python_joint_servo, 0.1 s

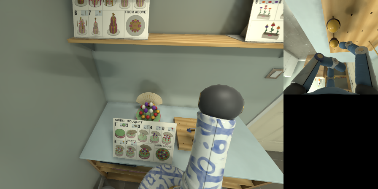R joints 1 27 -23 123 -21 27 31, 407 -221 952, -3 -35 -94, 83 -53 18, 48, tips 0 28 102, 30 17 146, -30 17 147. Torso joints 593. Base. Camera 24 162 1628, 76 10 -64, 12 -99 0
arm.servo_j([0.010, 0.472, -0.404, 2.146, -0.367, 0.479, 0.548])
arm.gripper.move(0.048)
arm.move_thumb(0.000, 0.028, 0.102)
arm.move_index(0.030, 0.017, 0.146)
arm.move_middle(-0.030, 0.017, 0.147)
torso.move(0.593)
base.move(0.000, 0.000, 0.000)

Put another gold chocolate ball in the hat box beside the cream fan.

arm.servo_j([0.026, 0.533, -0.404, 2.145, -0.364, 0.417, 0.555])
arm.gripper.move(0.049)
arm.move_thumb(0.000, 0.029, 0.103)
arm.move_index(0.030, 0.017, 0.147)
